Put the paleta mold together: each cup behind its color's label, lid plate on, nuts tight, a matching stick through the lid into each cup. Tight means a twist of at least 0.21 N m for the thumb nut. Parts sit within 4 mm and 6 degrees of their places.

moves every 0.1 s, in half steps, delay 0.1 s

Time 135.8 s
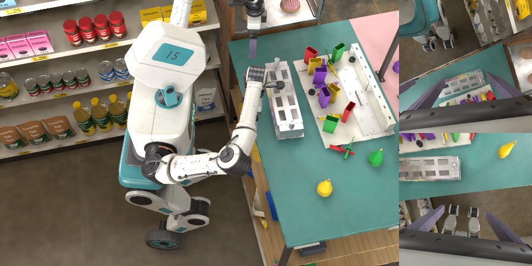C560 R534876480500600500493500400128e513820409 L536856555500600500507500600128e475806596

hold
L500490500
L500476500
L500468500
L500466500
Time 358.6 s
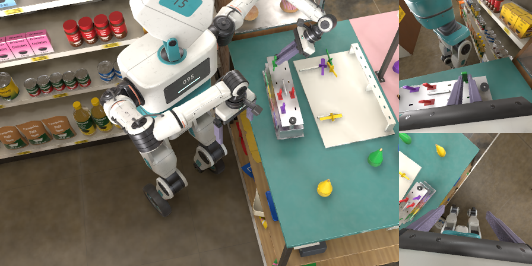C560 R515846451500600500424500435128e450789416 L563895563433573492489500599015e551825612

L500538500
L501528498
L502516499
hold
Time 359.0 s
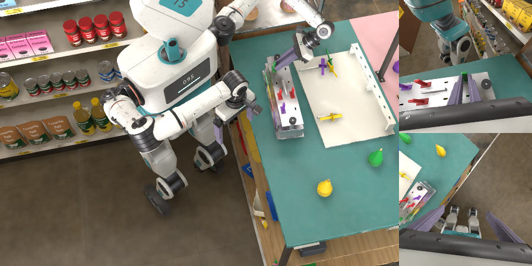C560 R515846451500600500424500435128e450789416 L563904563433573493489500599015e553826611

hold
L500500500
hold
hold
L500500500500500500515
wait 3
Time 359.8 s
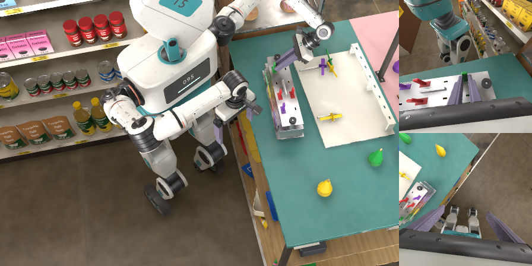C560 R515846451500600500424500435128e450789416 L563904563433574493489500599015e554826611

hold
hold
hold
hold
L506484500
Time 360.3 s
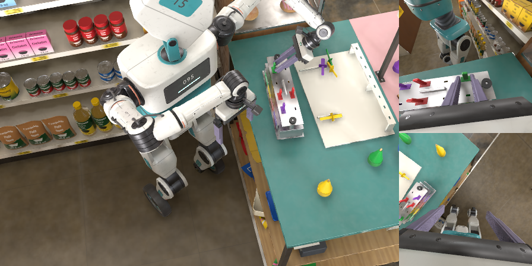C560 R515846451500600500424500435128e450789416 L563904563433574493489500599030e554826611

L516468501
L532454506497504497500
L545450510489512495495
L555472513476526484500
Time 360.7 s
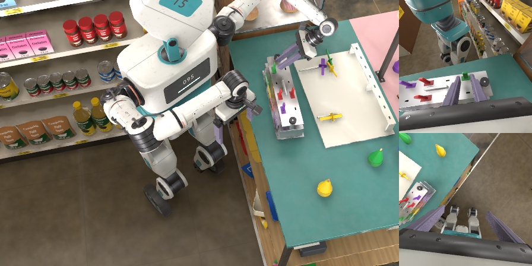C560 R515846451500600500424500435128e450789416 L567898563434574493490501599030e554826611

L560500514462540474500
L558512516459548471500
L552516516459550469500e489506509
L550518513462552467500e486512512
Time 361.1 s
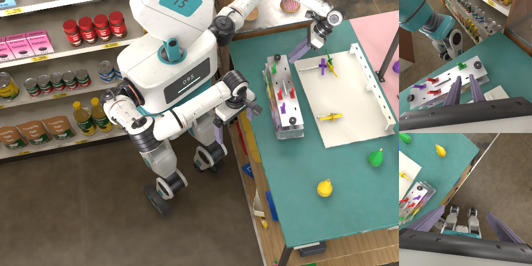C560 R515846451500600500424500435128e450789416 L579896566444582489519525595025e553826611

L550518513464554466500e486508510
L552518514469556465500
L550518515471558464500
L550520513474558463500
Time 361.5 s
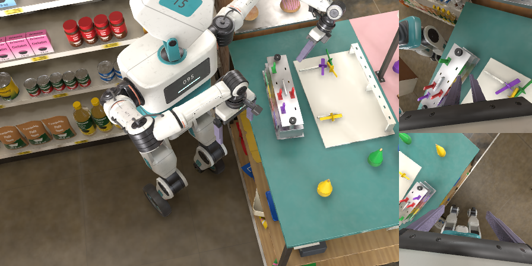C560 R515846451500600500424500435128e450789416 L591900570461591485562538569025e551828613

L550520513478558464500
L550520513482560463500
L550520513485560462500
L554524514486560462500
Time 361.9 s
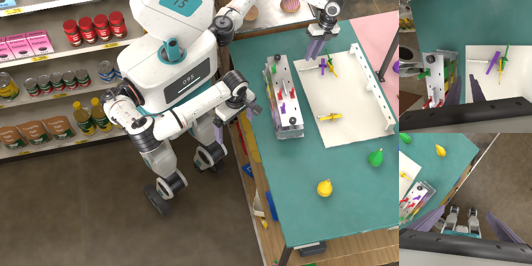C560 R515846451500600500424500435128e450789416 L602904573479596482593525527025e548828615

L558530516490556465500e497512503
L564542517495538475500e517514491
L560552514498518487500
L538548505
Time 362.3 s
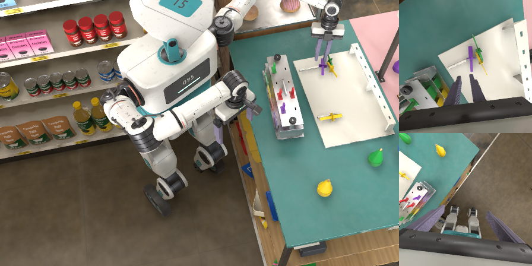C560 R515846451500600500424500435128e450790416 L615911576495598479599502487025e549830614

L513536498501502498500
L501518496
hold
hold
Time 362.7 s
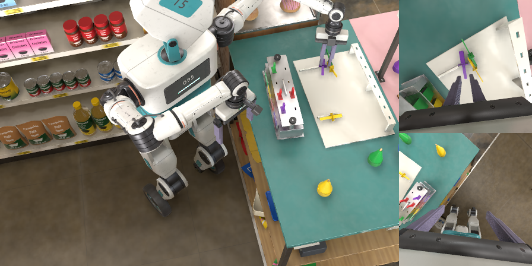C560 R515846451500600500424500435128e450790416 L620919576496598479599500484025e553831611

hold
hold
L497518497501500502500
L495534494
L499540491501498502500
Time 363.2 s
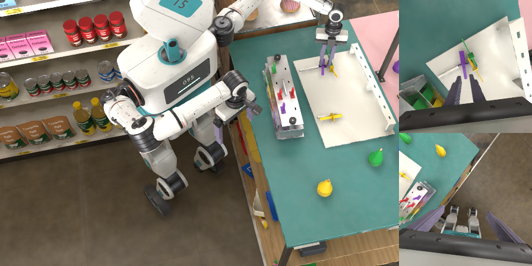C560 R515846451500600500424500435128e450790416 L619921576496598480599501484025e554831611

L499538491
L498534493
L499528496
L499516496
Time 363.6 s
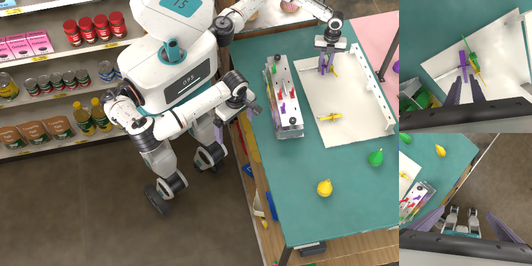C560 R515846451500600500424500435128e450790416 L619929575495598480599502485025e557832608

hold
L500500500
L499500502500500500475
L500500500
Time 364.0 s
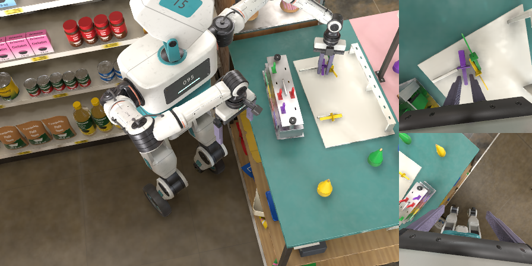C560 R515846451500600500424500435128e450790416 L619931574495598480599502485025e558832607

hold
hold
hold
hold
L500482500
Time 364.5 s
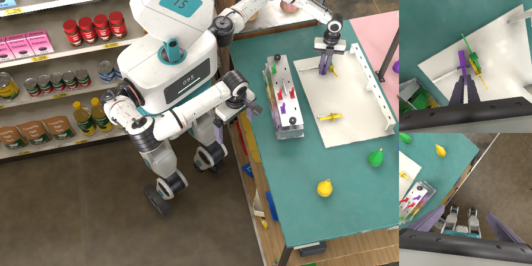C560 R515846451500600500424500435128e450790416 L619931574495598480599502485010e558832607

L501462498
L507442492500496500500
L515432479501488498500
L532442451502466499500
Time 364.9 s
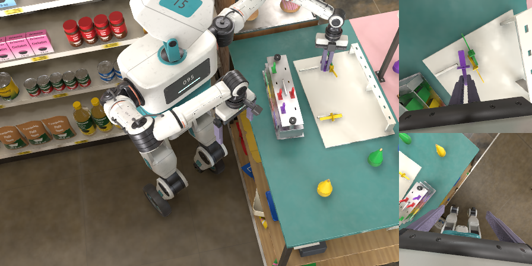C560 R515846451500600500424500435128e450790416 L620921573496598480599502488010e556831609

L549460423504444501500
L559480409506432502500
L562494408504426499500
L564502407501424496500
